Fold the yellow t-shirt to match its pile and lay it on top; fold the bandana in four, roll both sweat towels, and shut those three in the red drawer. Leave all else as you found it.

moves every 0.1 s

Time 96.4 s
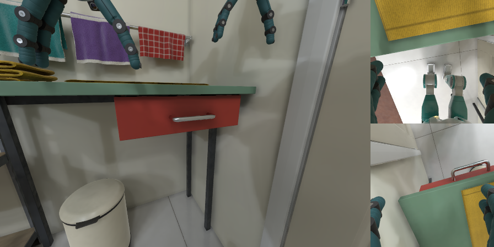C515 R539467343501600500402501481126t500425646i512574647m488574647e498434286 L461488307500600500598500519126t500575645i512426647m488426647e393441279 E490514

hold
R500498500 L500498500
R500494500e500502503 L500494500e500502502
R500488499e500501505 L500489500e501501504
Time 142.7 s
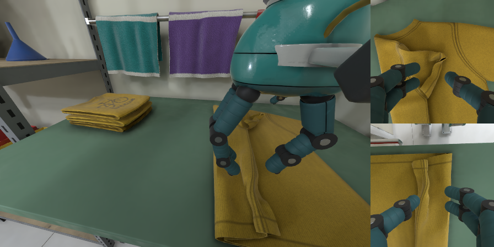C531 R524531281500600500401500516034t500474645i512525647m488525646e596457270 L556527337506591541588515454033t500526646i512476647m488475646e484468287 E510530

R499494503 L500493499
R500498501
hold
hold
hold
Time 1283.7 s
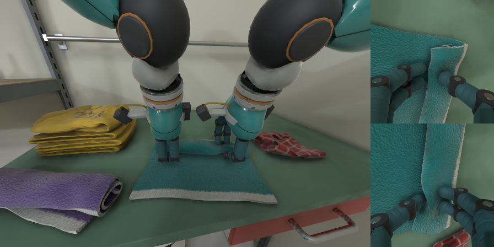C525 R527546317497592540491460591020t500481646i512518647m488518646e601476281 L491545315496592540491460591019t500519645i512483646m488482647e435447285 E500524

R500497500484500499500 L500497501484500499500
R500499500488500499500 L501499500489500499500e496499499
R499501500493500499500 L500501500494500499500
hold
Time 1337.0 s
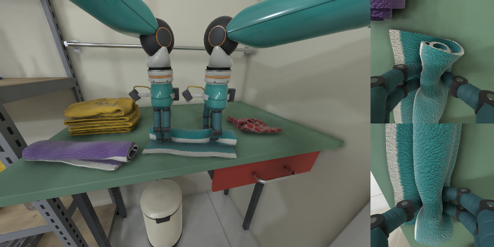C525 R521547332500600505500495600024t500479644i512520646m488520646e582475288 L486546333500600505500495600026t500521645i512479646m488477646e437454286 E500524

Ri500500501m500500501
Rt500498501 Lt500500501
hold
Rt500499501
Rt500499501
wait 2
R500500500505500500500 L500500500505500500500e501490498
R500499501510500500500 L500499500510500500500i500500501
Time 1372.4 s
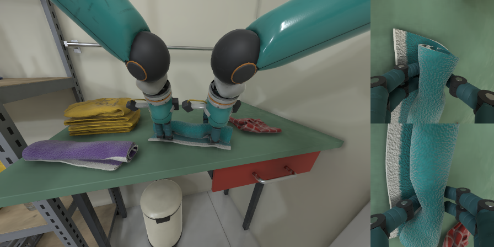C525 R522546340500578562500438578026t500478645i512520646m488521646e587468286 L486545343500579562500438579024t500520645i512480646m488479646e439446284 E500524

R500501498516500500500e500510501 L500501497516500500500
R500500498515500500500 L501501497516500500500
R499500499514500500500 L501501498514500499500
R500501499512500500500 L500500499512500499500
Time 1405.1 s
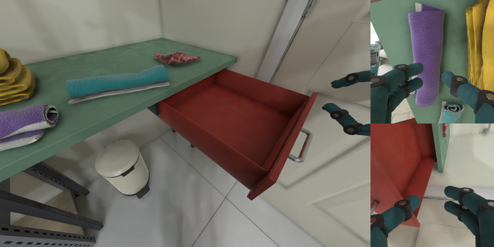C545 R580537307469526591491404525032t500475645i512525647m488524647e637460269 L403513277495600508452491587025t500522645i512480646m488480647e380431207 E482545

R477496537497500499500
R474496535497500499500
R473496534497499499500
R473496534497499499500
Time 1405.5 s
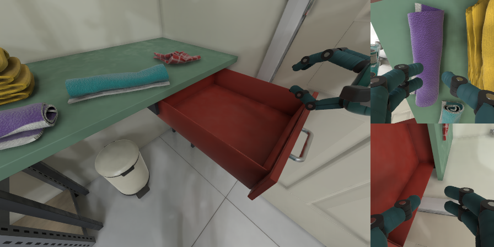C546 R568535323469531590490405529032t500475645i512525647m488524647e635460273 L403512277495600508452491587025t500522645i512480646m488480647e380431207 E482545

R473496534496500499500
R472495533495500498500e485496521
R471493532493499497500e483492521
R470492530490498495500e484487518
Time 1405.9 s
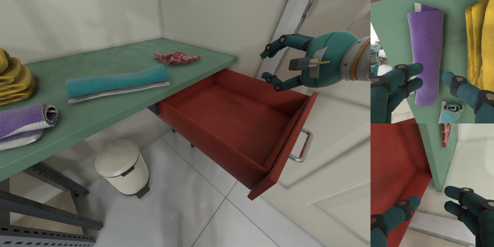C546 R556533337470540587487408537032t500475645i512525647m488524647e628458282 L403512277495600508452491587025t500522645i512480646m488480647e380431207 E482545

R469491528488497494500e482485518
R468487527487497495500e480481518
R466489524486497495500e476483520
R465487524487497495500e472479521
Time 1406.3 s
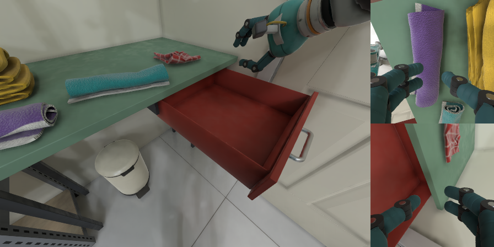C546 R541528349469557576478418553032t500475645i512524647m488524647e619451290 L403512277495600508452491587025t500522645i512480646m488480647e380431207 E482545

R466488523487497494500
R467490523486497494500
R468490523486497494500
R470491522486496493500
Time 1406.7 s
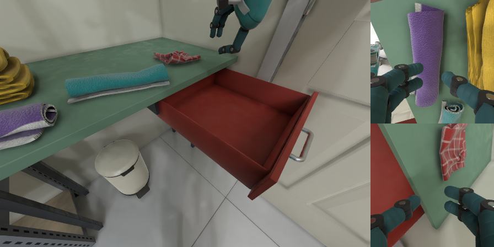C546 R526523359472574561468432566032t500475645i512524647m488524647e603441299 L403512277495600508452491587025t500522645i512480646m488480647e380431207 E482545

R472492521487495492500
R473492520487494492500
R473493520487494493500
R472493520487494493500
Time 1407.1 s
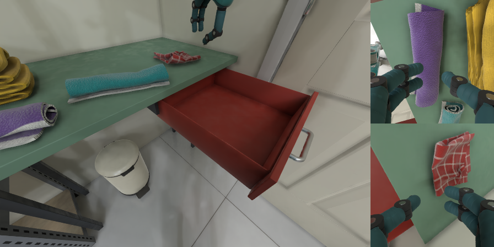C545 R513519368476586544456450574032t500475645i512524647m488524647e584434304 L403512277495600508452491587025t500522645i512480646m488480647e380431207 E482545

R472494519487494493500
R473494518487494493500
R475494516489494494500
R484497509493496496500
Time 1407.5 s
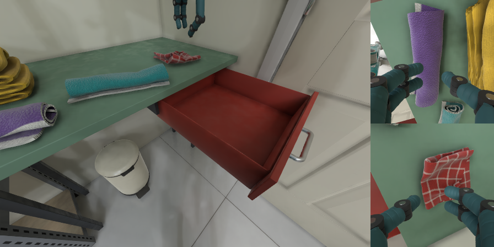C546 R502517374481595526445468577032t500475645i512524647m488524647e567441309 L403512277495600508452491587025t500522645i512480646m488480647e380431207 E482545

hold
hold
hold
hold
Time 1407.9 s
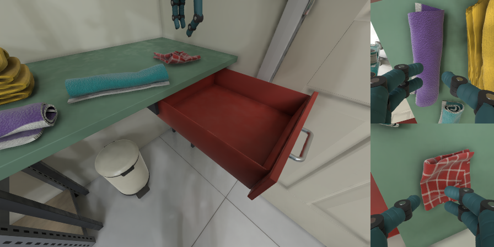C545 R502517374482595525444469577032t500475645i512524647m488524647e564443309 L403512277495600508452491587025t500522645i512480646m488480647e380431207 E482545

hold
R501500499 L500500499
R503499497 L502500498 B503501501
R505499495 L505500496 B506501501
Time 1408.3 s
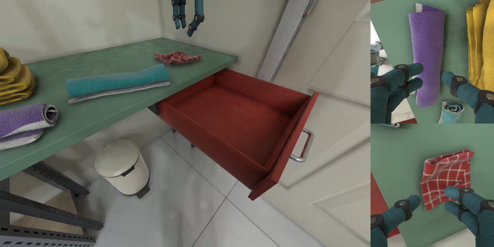C545 R503517373482595525444469577032t500475645i512524647m488524647e565442309 L403512277495600508452491587025t500522645i512480646m488480647e380431206 E482545

R506501494e508492497 L506500495 B509502501
R508502492 L507501493500501500500 B511503502
R510499490 L507500491 B512504503
R511500488500501500500 L508500490 B513504503
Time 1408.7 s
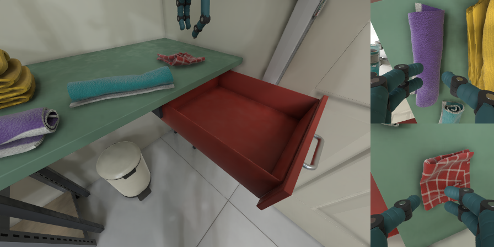C546 R507517369482595525445469577032t500475645i512524647m488524647e570439307 L407512273495600508452491587025t500522645i512480646m488480647e380431204 E482545

R511500488 L509500490 B514504502
R510500489 L509500491 B513503502
R509501491 L508500492499501500500 B512503502
R508500492 L506500493 B510503502
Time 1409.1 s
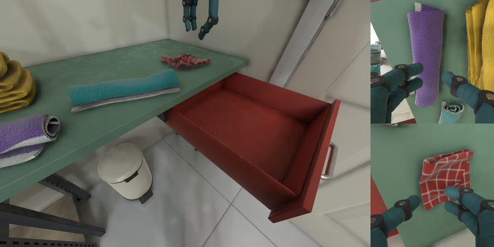C546 R511517365482595526445469578032t500475645i512524647m488524647e576436306 L410512269495600508453491588025t500522645i512480646m488480647e380431202 E482545

R506499493 L505500494 B507502502
R504500496 B504501501
R502500498
hold
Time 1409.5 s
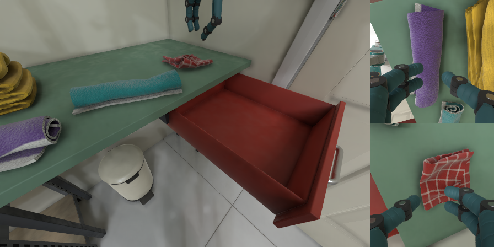C546 R512517364482595526445469578032t500475645i512524647m488524647e578435306 L411512268495600508453491588025t500522645i512480646m488480647e380431202 E482545

hold
L500500499
hold
hold
R500501501i500498500m500499500
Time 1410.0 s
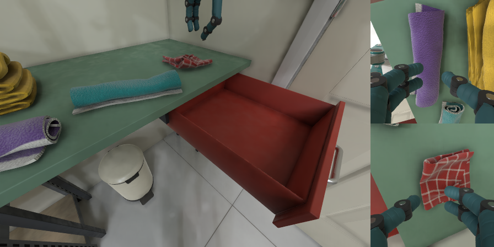C546 R512517364482595525445469578032t500475645i512524647m488524647e578435306 L411512268495600508453491588025t500522645i512480646m488480647e380431202 E482545

R502509505497499498500t500502499i500497499m500498499
R504518509493497495500t500505499i500495499m500495499
R505522510492496494500t500501500i500498500m500499500
R504522510492496494500t500503499i500497499m500497499
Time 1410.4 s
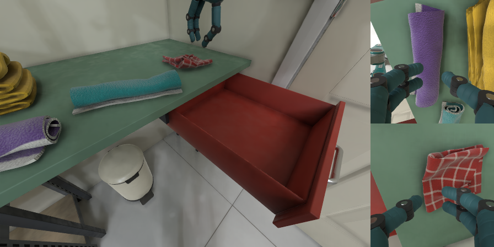C546 R514525367488598516440480577026t500478645i512521646m488521646e573442308 L411512268495600508453491588025t500522645i512480646m488480647e380431202 E482545

R504522508492497494500t500499501i500501501m500501501
R503523506493498495500
R503524505495498496500
R503523504496499496500i500501500
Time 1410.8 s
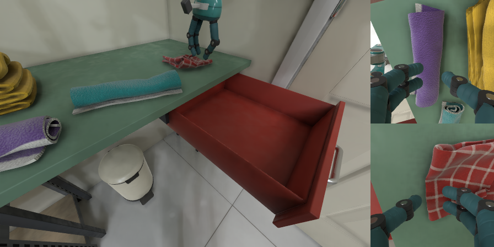C546 R516536369495600505436493577028t500477645i512522647m488522647e564453311 L411512268495600508453491588025t500522645i512480646m488480647e380431202 E482545

R502514502498499497500
hold
R500500500500500500500
hold
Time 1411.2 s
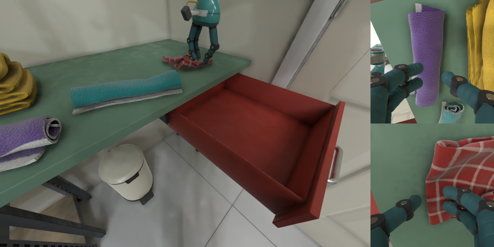C545 R516538370497600504436495576028t500477646i512522647m488522647e562456311 L411512268495600508453491588025t500522645i512480646m488480647e380431202 E482545

hold
R499496501499507502500
R498491502499514504500e501494500
R497489504498517505500e501494499
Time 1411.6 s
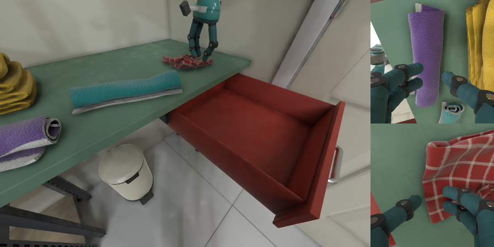C546 R515535370493600503447494584028t500477646i512522647m488522647e562455311 L411512268495600508453491588025t500522645i512480646m488480647e380431202 E482545

R496491505498517505500e500498500
R495494506498517505500e499501500
R494493506499516506500e499500500
R494495506499516505500e499501499
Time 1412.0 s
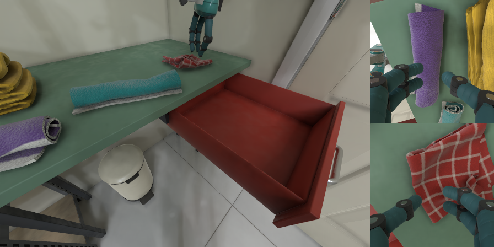C546 R513532373486599503470493595028t500477646i512522647m488522647e562455311 L411512268495600508453491588025t500522645i512480646m488480647e380431202 E482545

R494498507499517505500e498502500
R492501508500517505500
R491499510501516504500
R490498510501517504500
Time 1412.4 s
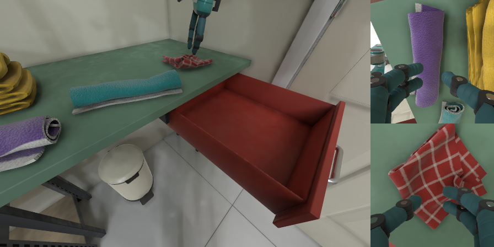C546 R509532377481598507496492600028t500477646i512522647m488522647e560456311 L411512268495600508453491588025t500522645i512480646m488480647e380431202 E482545

R490500511501517504500
R490500511501517504500
R491500510501517504500
R492500510501517504500
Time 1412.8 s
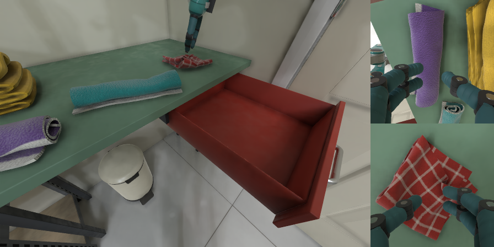C546 R505531381477596514523491597028t500477646i512522647m488522647e556458311 L411512268495600508453491588025t500522645i512480646m488480647e380431202 E482545

R492501509501516504500
R492502509502516504500
R492503508502517504500
R493505507502517504500
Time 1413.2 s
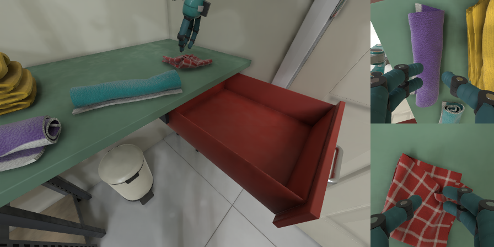C546 R502532385476595522547492588028t500477646i512522647m488522647e554459310 L411512268495600508453491588025t500522645i512480646m488480647e380431202 E482545

R495506506502516503500e495497499
R498505503501510502500
R499501501
hold
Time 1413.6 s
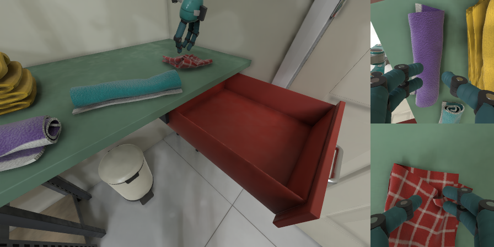C546 R501534386476594526557492581028t500477646i512522647m488522647e553458310 L411512268495600508453491588025t500522645i512480646m488480647e380431202 E482545

hold
R499504500502498499500
R499508501503497498500
R499509501503496498500
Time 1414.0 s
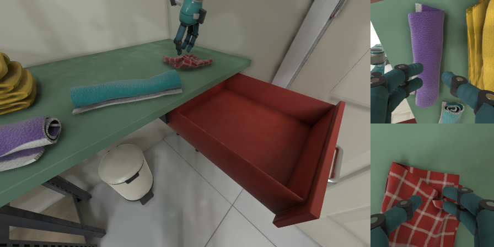C546 R500536387477593528555489583028t500477646i512522647m488522647e552459310 L411512268495600508453491588025t500522645i512480646m488480647e380431202 E482545

R499509501503496498500
R499510500502497498500
R500510499501498499500
R500509500
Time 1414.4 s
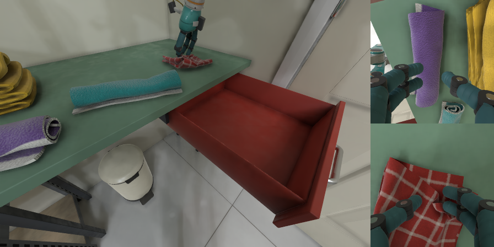C546 R500540387478593529551485585028t500477646i512522647m488522647e552461310 L411512268495600508453491588025t500522645i512480646m488480647e380431202 E482545

R500508501
R500505500
hold
hold
hold
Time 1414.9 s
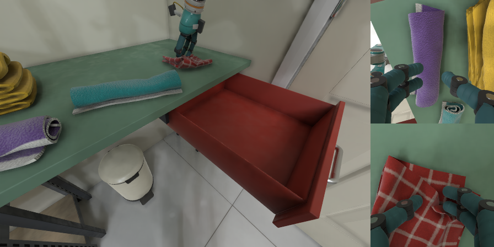C545 R500541387478593530551485585027t500478645i512522647m488522647e552463310 L411512268495600508453491588025t500522645i512480646m488480647e380431202 E482545

R502502503500499503500t500489501i500508500m500508500
R504502505500497506500t500478500i500516500m500516500
R504502505500497505500t500475500i500515500m500515500
R502502504501498504500t500479499
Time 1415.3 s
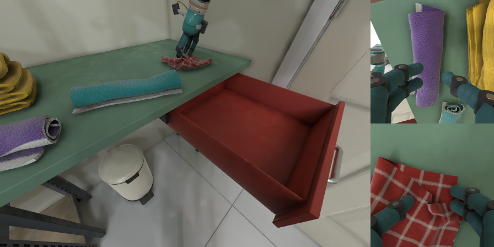C546 R501541389471591529549488586055t500462645i512535647m488535647e554465311 L411512268495600508453491588025t500522645i512480646m488480647e379431202 E482545

R501502502501498503500t500486499
R502502502501499503500
R502502503501499503500t500496500
R501502503501498503500t500500501
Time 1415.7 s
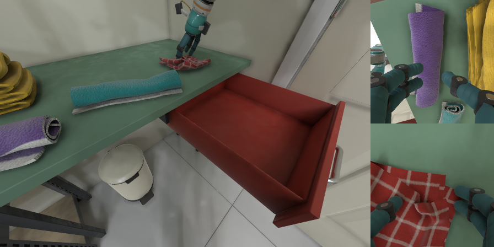C545 R502541390466589529548490587072t500450644i512538647m488538647e557466311 L411512268495600508453491588025t500522645i512480646m488480647e380431202 E482545

R501502503501498502500t500503501
R501501503501499502500t500501501i500499500m500499500
Rt500508500i500496499m500496499
R501502501t500513500i500492499m500492499
